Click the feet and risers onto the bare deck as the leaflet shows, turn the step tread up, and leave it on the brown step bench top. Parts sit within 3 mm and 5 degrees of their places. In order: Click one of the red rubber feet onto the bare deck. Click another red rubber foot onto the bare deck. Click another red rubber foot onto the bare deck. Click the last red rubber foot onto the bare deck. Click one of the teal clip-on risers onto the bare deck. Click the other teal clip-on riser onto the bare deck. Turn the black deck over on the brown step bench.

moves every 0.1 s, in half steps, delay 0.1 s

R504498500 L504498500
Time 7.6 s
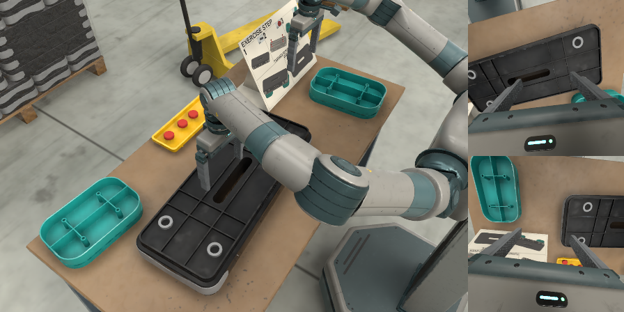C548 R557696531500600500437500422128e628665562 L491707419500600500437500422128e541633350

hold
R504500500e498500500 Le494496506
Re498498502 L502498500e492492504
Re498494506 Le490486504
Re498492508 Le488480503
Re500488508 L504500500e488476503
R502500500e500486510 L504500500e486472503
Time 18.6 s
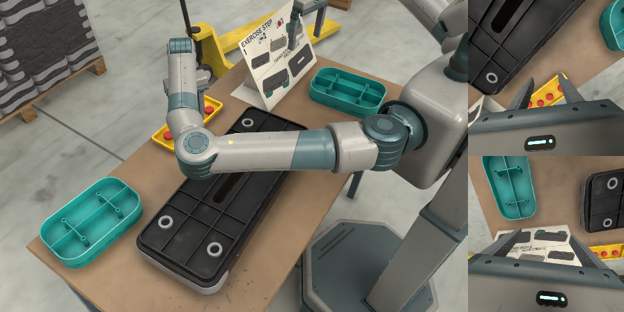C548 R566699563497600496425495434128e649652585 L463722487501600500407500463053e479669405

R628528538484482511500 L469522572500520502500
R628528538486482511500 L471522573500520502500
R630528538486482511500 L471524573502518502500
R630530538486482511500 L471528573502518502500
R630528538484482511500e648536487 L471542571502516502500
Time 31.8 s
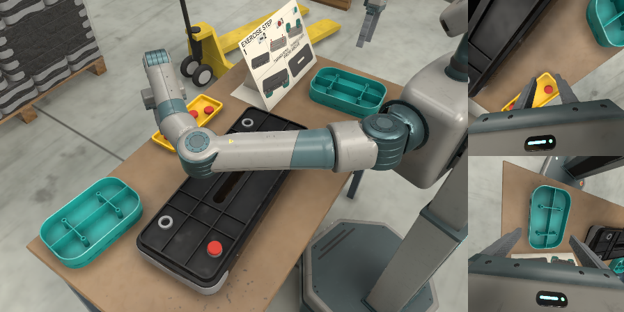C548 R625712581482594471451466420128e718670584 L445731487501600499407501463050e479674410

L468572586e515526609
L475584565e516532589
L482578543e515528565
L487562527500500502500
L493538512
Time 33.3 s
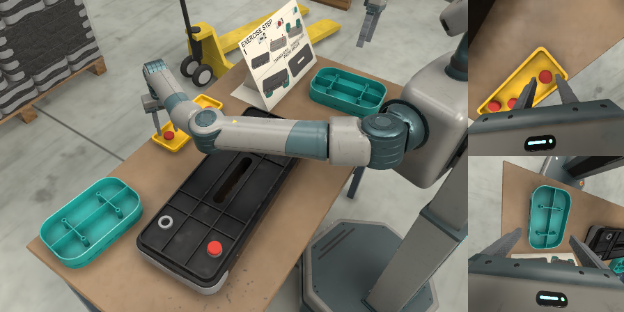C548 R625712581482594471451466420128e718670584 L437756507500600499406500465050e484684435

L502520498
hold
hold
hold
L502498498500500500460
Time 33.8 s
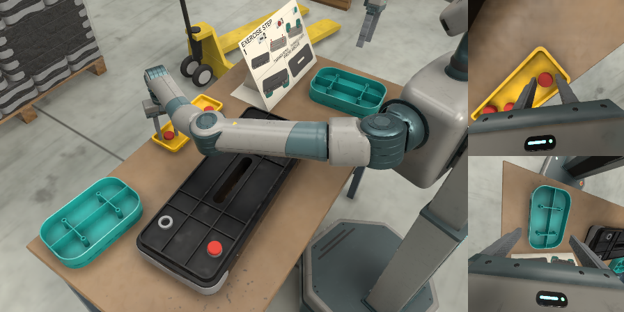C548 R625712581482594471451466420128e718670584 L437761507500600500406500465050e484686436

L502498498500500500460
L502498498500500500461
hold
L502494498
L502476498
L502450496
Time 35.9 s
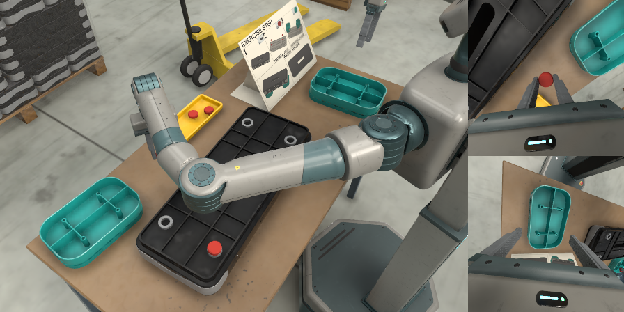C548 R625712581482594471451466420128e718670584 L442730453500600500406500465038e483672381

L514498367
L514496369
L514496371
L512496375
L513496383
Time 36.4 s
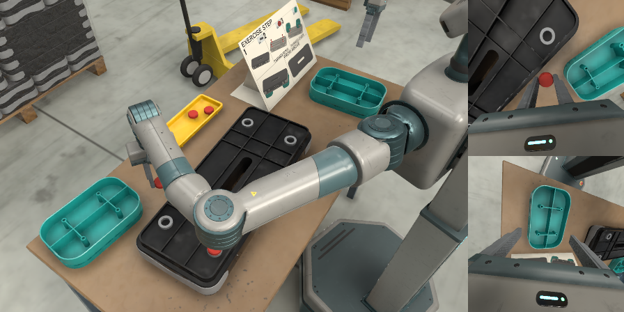C548 R625712581482594471451466420128e718670584 L444730426500600500406500465038e492669358

L510498405
L509496432
L506498460
hold
hold
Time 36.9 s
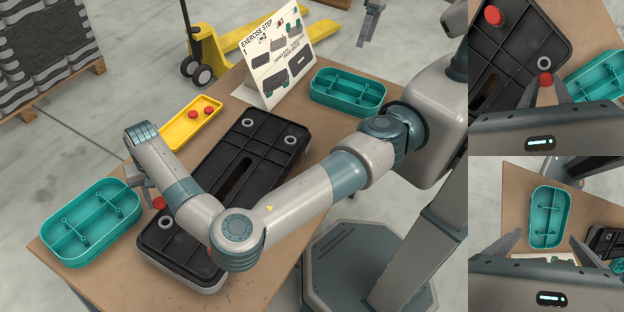C548 R625712581482594471451466420128e718670584 L445730409500600500406500465038e500666345

hold
L509506482
L516518465
L520528455
L518532459
L513532471
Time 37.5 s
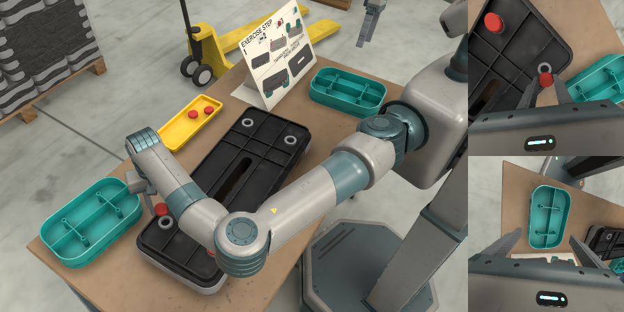C548 R625712581482594471451466420128e718670584 L447734404500600500406500465038e504665339

L507528486
L504524494
L504522498
L504522498
L502522498
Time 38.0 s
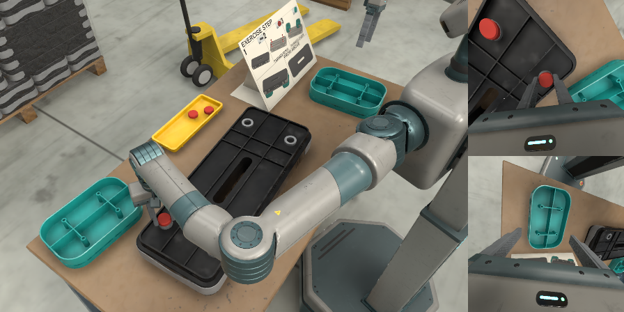C548 R625712581482594471451466420128e718670584 L449739401500600500406500465038e505664338

hold
hold
L502510498500500500500
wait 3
L502502498
L502494498
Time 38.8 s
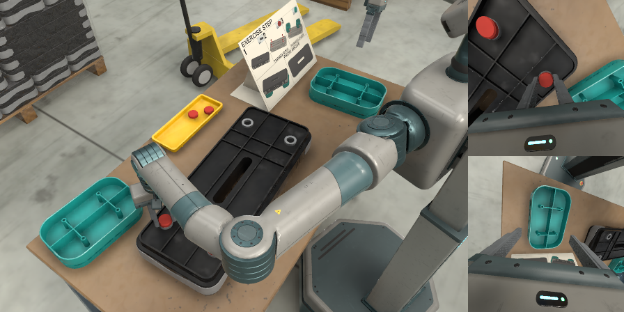C548 R625713581482594471451466420128e718670584 L449741402500600500406500465038e505664338

hold
L502492498
hold
hold
L502492498500500500515
hold
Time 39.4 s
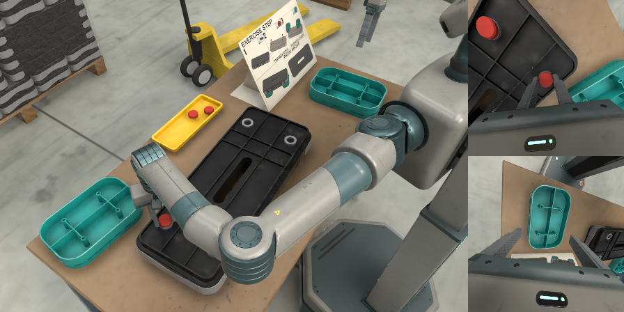C548 R625712581482594471451466420128e718670584 L449741402500600500406500465038e505664338

hold
hold
L502494502
L502474502
L502450508
L506440536500502500500
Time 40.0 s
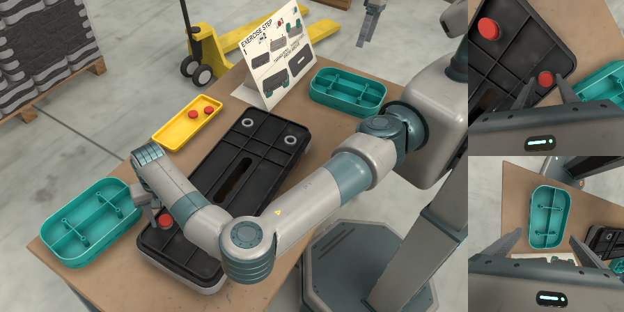C548 R625712581482594471451466420128e718670584 L448738402500600500406500465053e505664338

L507444572500504500500
L509464606500506500500
L510482626500506500500
L510494636500506500500
L512498638500506500500e437520599
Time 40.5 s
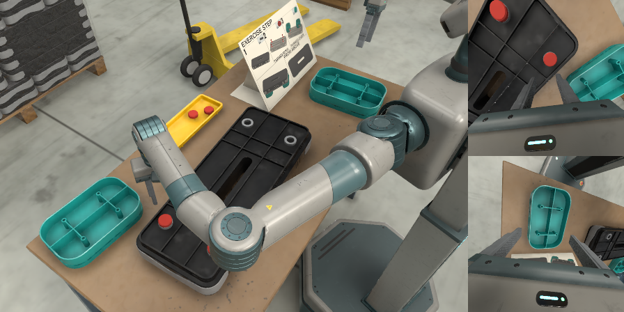C548 R625712581482594471451466420128e718670584 L449730417500600500405500467053e498667347

L512498638500508500500e441516607
L512498638500508500500e445514613
L512500638500508502500e451518614
L510500638500506502500e456518620
L512500638500506500500e462514622
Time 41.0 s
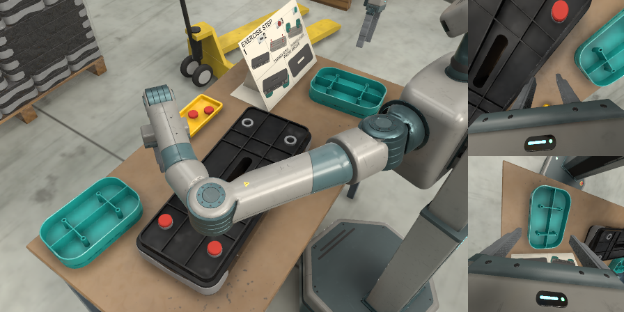C548 R625713581482594471451466420128e718670584 L451730446500600500404500472053e487671369

L512500636500506500500e468510624
L512498638502508500500
L512498638502508502500
L512498638502508502500
L510498638500508502500
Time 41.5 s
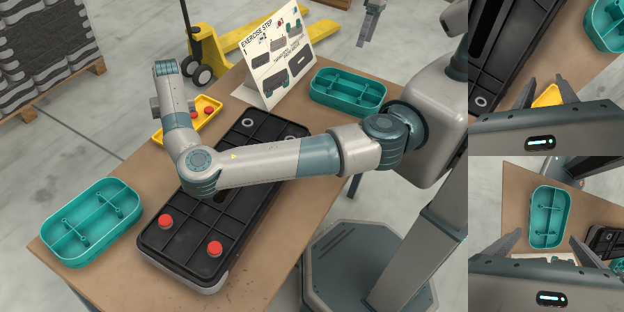C548 R625712581482594471451466420128e718670584 L454730475500600500403500477053e480673395

L510498638
L510500638500506500500
L512502638502506502500
L512506636502508502500
L510524630e530502637
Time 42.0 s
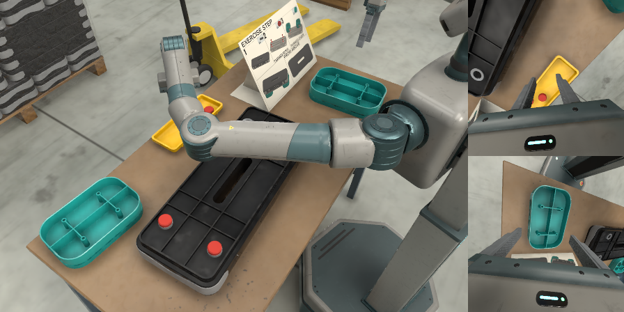C548 R625713581482594471451466420128e718670584 L456731504501600499402501482053e480674424

L510546620502506502500e536510628
L507572598
L506586576
L502582550
L501566532
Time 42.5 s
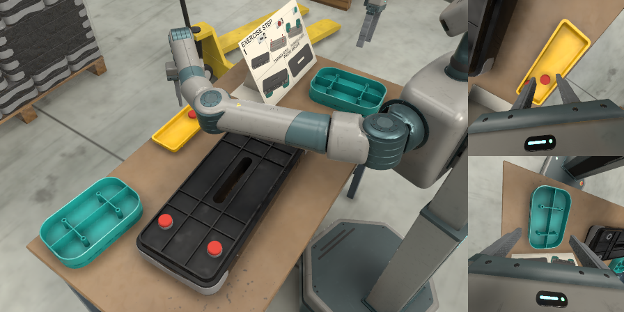C548 R625713581482594471451466420128e718670584 L458741529500600499401500485053e487677448

L501540516
hold
hold
hold
L500498496500500500500
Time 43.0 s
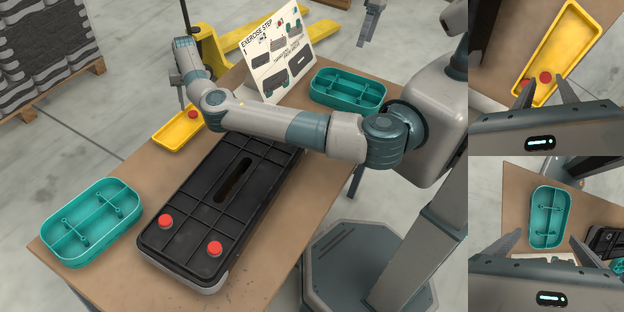C548 R625713581482594471451466420128e718670584 L458750533500600500401500486053e490681453

hold
hold
L500512504500500500497
L503528512
L503544514
L503548512
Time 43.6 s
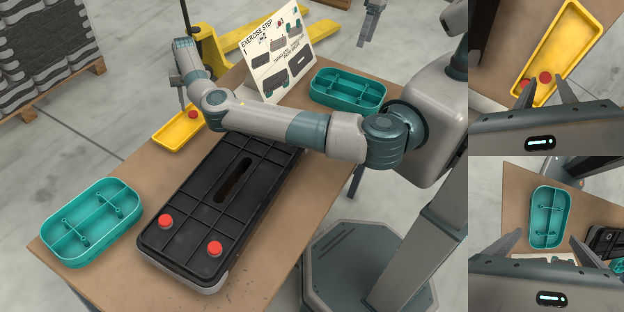C548 R625712581482594471451466420128e718670584 L458752534500600500401500486050e491682455

L502546506
L500536500
L500522498
hold
hold
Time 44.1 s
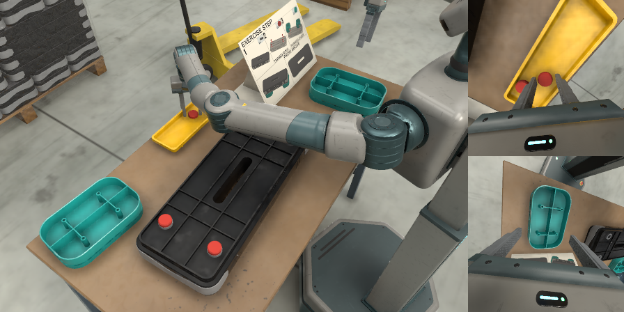C548 R625713581482594471451466420128e718670584 L458761536500600500401500486050e493687458

hold
hold
L502498496500500500460
L502498496500500500460
L502498496500500500460
L502498498500500500490
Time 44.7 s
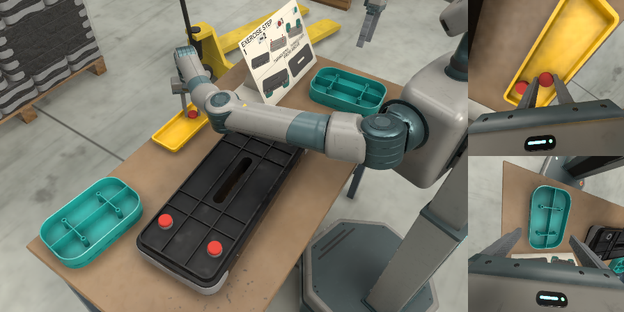C548 R625713581482594471451466420128e718670584 L458761536500600500401500486038e493687458

L502484498500500500490
L502462498500500500490
L506432496e492462498
L516406489
L529390483
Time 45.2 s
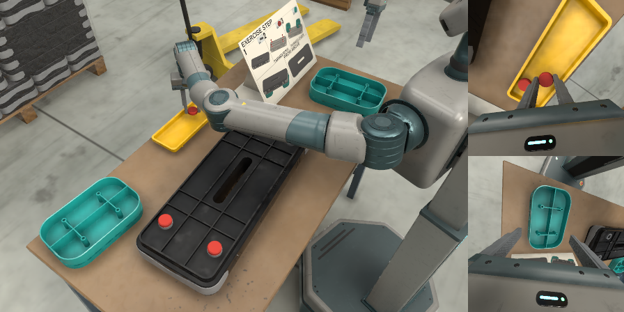C548 R625713581482594471451466420128e718670584 L459752536499600500401499486038e491682456

L543384474
L562396465
L580414456
L598440445
L609464441e479494437
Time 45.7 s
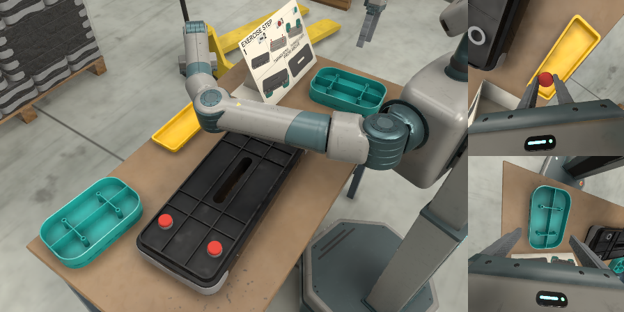C548 R625713581482594471451465420128e718670584 L470734530499600500401499486038e486675447

L617484436
L619494436
L619498436
L619498438
L619500436
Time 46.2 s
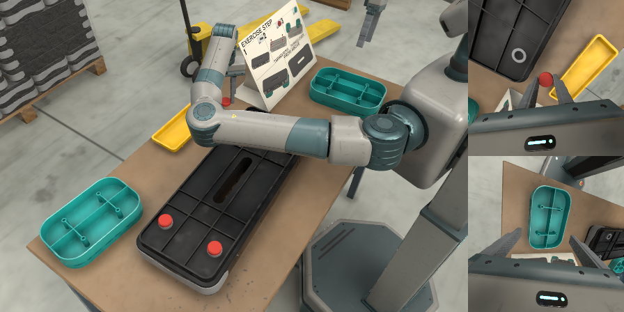C548 R625712581482594471451466420128e718670584 L494730517498600500401498485038e482676435

L621500436
L619500436
L621498436e500502496
L621498436
L621498436
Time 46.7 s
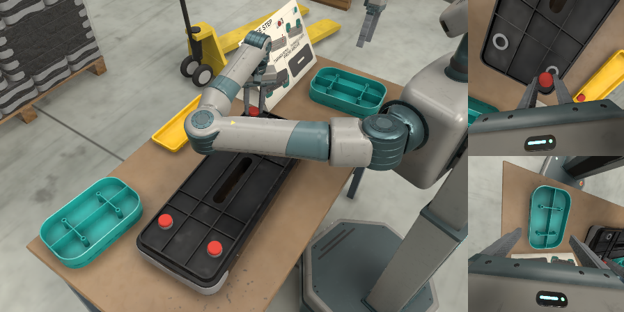C548 R625712581482594471451466420128e718670584 L519730504499600500401499486038e481678430

L617500438
L611500443
L598500449
L576500460
L553500471
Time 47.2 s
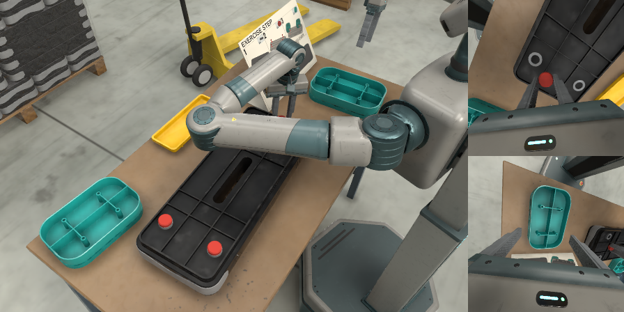C548 R625713581482594471451466420128e718670584 L542730492499600500401499486038e483678435

hold
hold
hold
hold
L505508480
L508518462
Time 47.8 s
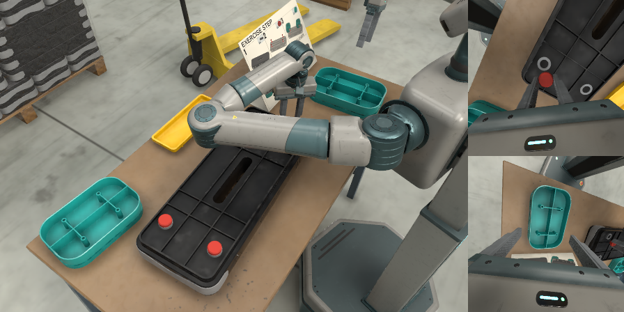C548 R625713581482594471451466420128e718670584 L546730490500600499401500486038e483679436

L510528449
L508532454
L506532468
L503530482
L502526494
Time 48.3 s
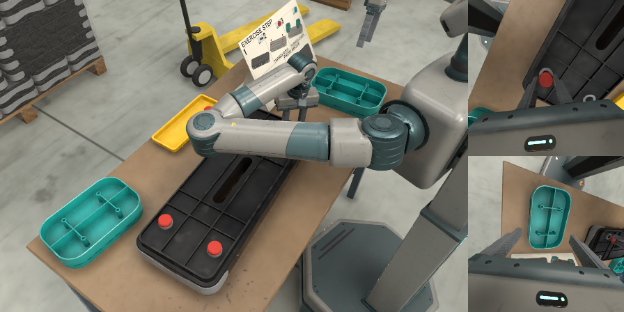C548 R625712581482594471451466420128e718670584 L547736482500600500401500486038e482682431

L500524496
L500522498
L502522496
hold
hold
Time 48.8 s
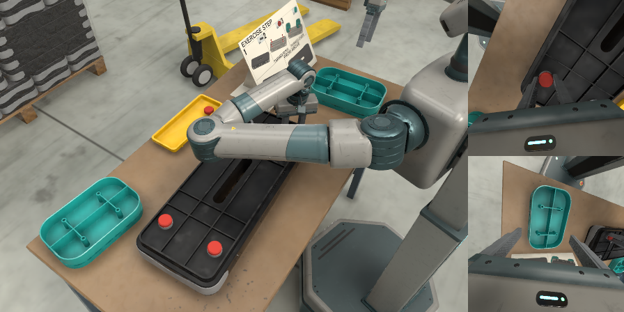C548 R625713581482594471451466420128e718670584 L547741482499600500401499485038e483686429

hold
L502502498
L502496498
L502494498
hold
hold
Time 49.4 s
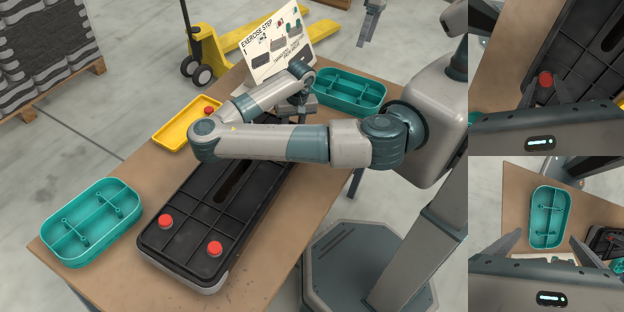C548 R625713581482594471451466420128e718670584 L547741482500600500401499485038e483686430

hold
L502494498500500500515
hold
hold
hold
L500486498
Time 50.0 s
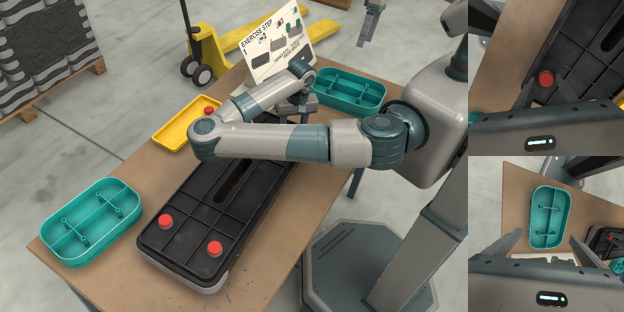C548 R625712581482594471451466420128e718670584 L548740482499600500401499485053e483685430

L498462498
L484444509500496500500
L459440530500486500500
L432452551500476498500
L411472568500468498500
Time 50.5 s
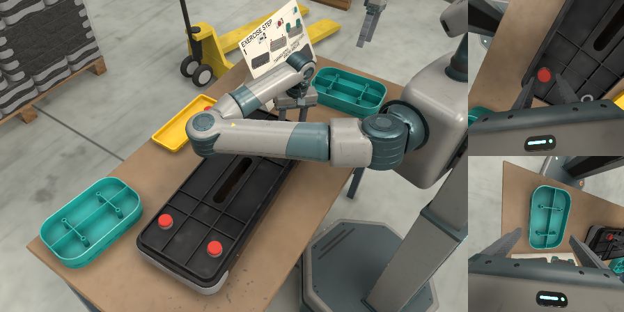C548 R625713581482594471451466420128e718670584 L545733484499600500401499483053e482680430

L399488577502464500500
L394498581502462502500
L392500581502462502500
L392500583500462502500e503494520
L392500583500462502500e505492530
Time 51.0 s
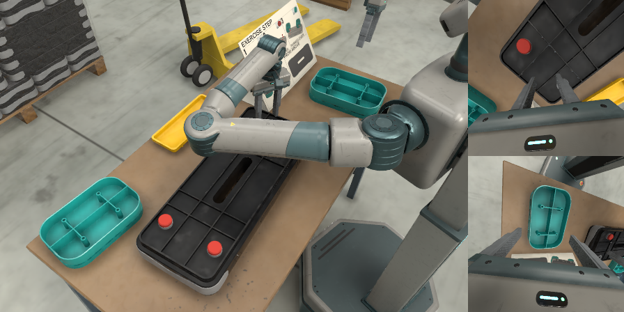C548 R625713581482594471451466420128e718670584 L525730500501600499409500459053e481678429

L392502583502460502500e508492538
L392502583502460502500
L392502583502462504500
L392502583502462504500
L392504583502462504500
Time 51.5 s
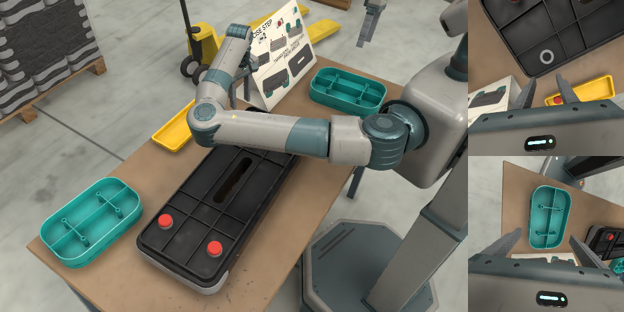C548 R625713581482594471451466420128e718670584 L502730518501600499424500435053e483677437

L394518581502464504500
L401538577502468502500
L413562566502476502500
L430584551e529528561
L448586536502492504500e524528549
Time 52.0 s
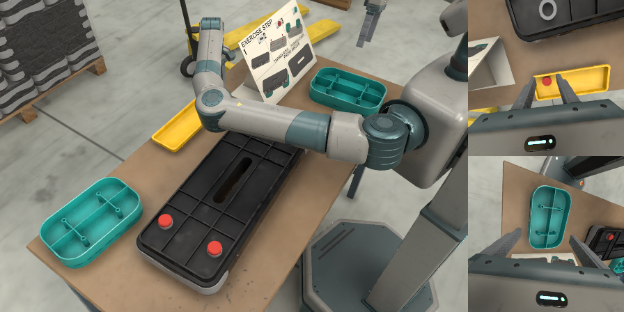C548 R625713581482594471451466420128e718670584 L481735535502600499442501419053e488678451

L465576524
L479552513
L490530506
hold
L500502500500500502500
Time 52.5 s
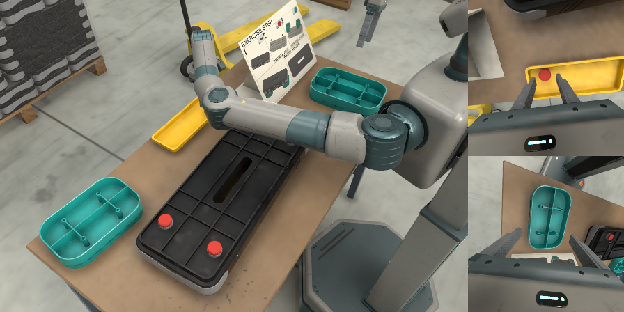C548 R625713581482594471451466420128e718670584 L473749541501600500445500417053e492682457

hold
hold
L502514498
L502530500
L504544500
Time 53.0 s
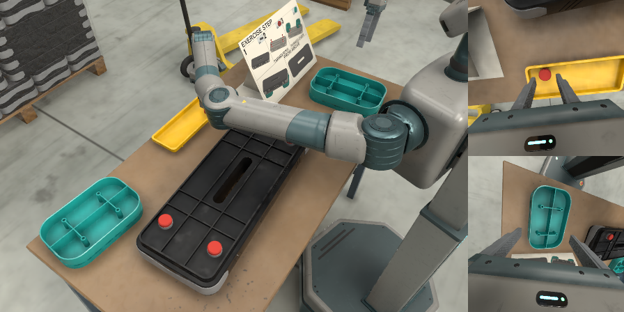C548 R625713581482594471451466420128e718670584 L473750541500600500445500417053e492683457

L502548500
L502544500
L502534500
L502522498
hold
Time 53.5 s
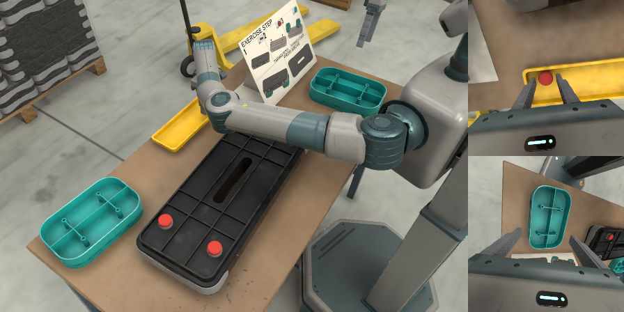C548 R625713581482594471451466420128e718670584 L474760542500600500445500417053e493688458

hold
hold
hold
L500498498500500500460
L500498498500500500460
L502498498500500500460
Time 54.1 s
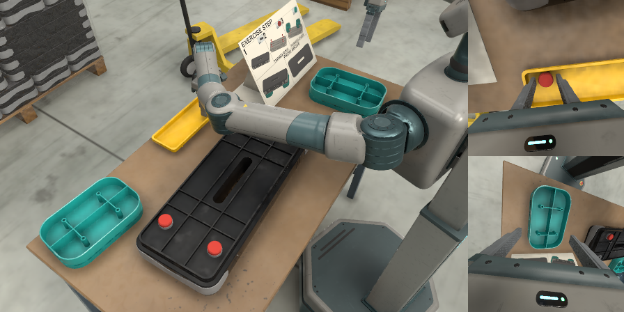C548 R625713581482594471451466420128e718670584 L474761542500600500445500417040e493689458

L502498496500500500490
L502484496502500500490
L500462496502500500490
L504430494
L513404485
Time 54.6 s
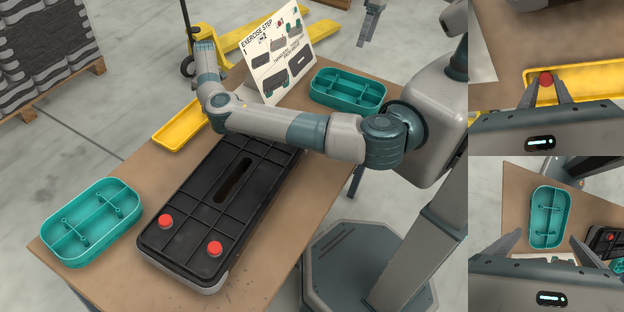C548 R625713581482594471451466420128e718670584 L474758541500600500445500417038e493688458

L525388473e481448479
L534382460e476444467
L549394444
L565416427498500498500
L576442412
